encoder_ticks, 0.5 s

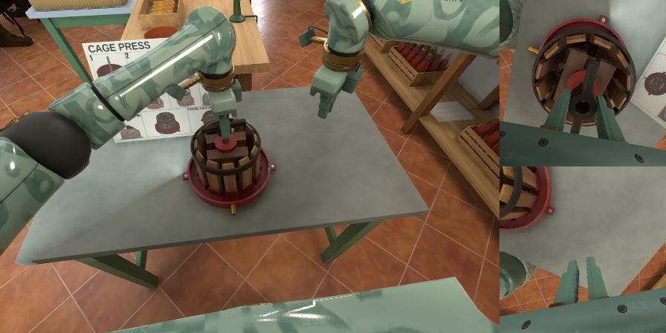R joints 100 44 -96 98 -126 107 -24, 503 -237 242, 6 -8 -100, 70 -71 10, 13. L joints 77 3 -67 68 110 -127 23, 522 0 199, 0 0 -100, 99 15 0, 34. Torso joints 386. Base. Camera 122 -10 592, 57 -8 -82, -13 -99 0
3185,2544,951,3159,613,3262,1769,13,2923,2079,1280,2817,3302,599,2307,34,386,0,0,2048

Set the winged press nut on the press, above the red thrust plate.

3185,2543,951,3158,613,3262,1769,13,2894,2074,1302,2811,3268,599,2101,24,386,0,0,2048
